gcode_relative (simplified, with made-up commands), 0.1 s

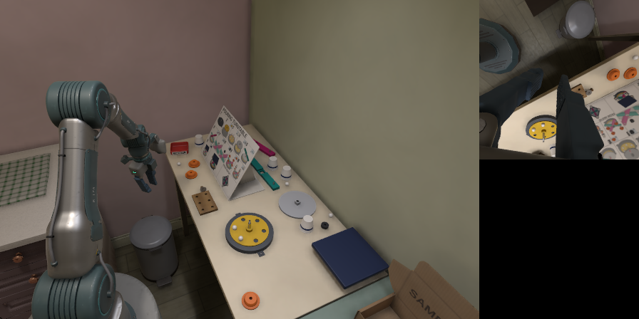R 112 579 199, 7 13 -99, 50 85 15, 29. Base. Camera 313 -386 1022, 13 78 -61, 99 -16 0

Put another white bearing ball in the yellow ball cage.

M100 (base) 6.8 26.7 0.1
